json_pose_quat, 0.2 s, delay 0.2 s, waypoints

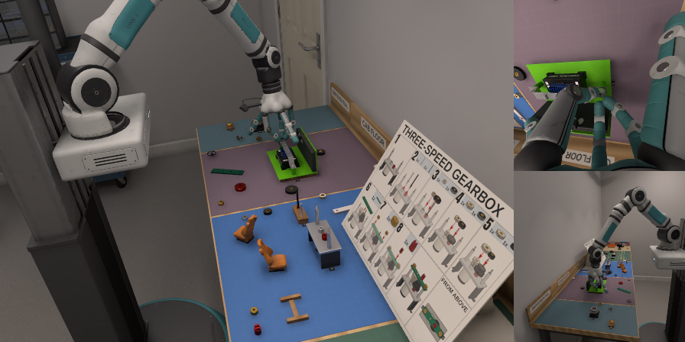R 550 195 67, 6 -18 -98, 87 50 -4, 11, tips 0 -14 147, 113 -37 129, 8 11 147, -8 11 147, -111 -36 131. Base. Camera 313 -1048 709, 10 85 -52, 98 -18 -11
{"arm": {"position": [0.550, 0.195, 0.067], "rotation": [0.071, 0.497, 0.862, -0.066], "gripper": 0.011, "thumb": [0.000, -0.014, 0.147], "index": [0.113, -0.037, 0.129], "middle": [0.008, 0.011, 0.147], "ring": [-0.008, 0.011, 0.147], "little": [-0.111, -0.036, 0.131]}, "base": [0.000, 0.000, 0.000]}

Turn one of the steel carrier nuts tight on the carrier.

{"arm": {"position": [0.550, 0.195, 0.057], "rotation": [0.076, 0.578, 0.810, -0.061], "gripper": 0.000, "thumb": [0.000, -0.005, 0.146], "middle": [0.007, 0.010, 0.146], "ring": [-0.002, 0.003, 0.149], "little": [-0.114, -0.036, 0.128]}, "base": [0.000, -0.001, 0.000]}
